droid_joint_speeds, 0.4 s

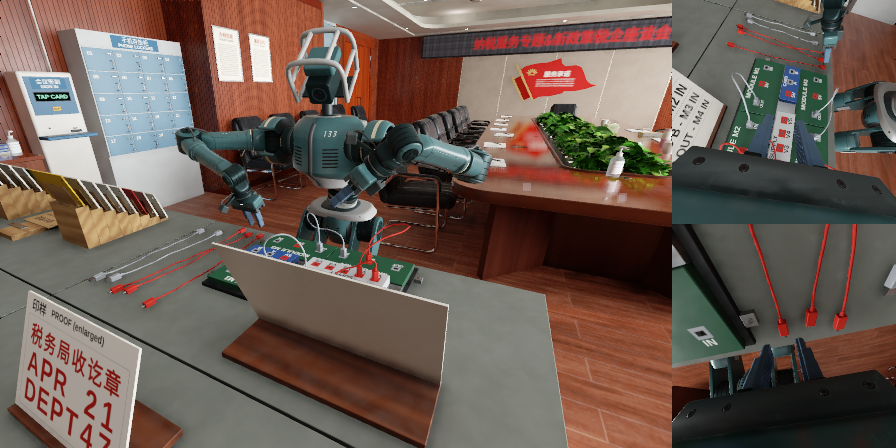R joints 95 49 -110 127 -76 81 73, 267 -173 69, -38 -1 -93, 2 -100 0, 33. L joints 82 71 -65 99 -49 83 -58, 431 249 268, 0 -73 -69, -100 0 0, 30. Torso joints 355. Base. Camera 1093 584 512, -82 -43 -38, -46 89 -1

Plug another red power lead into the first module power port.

[-0.12, -0.05, -0.02, -0.20, 0.17, 0.05, -0.18, 0.70, 0.00, 0.00, 0.00, 0.00, 0.00, 0.00, 0.00, 0.73, 0.000, 0.000, 0.000, 0.000]
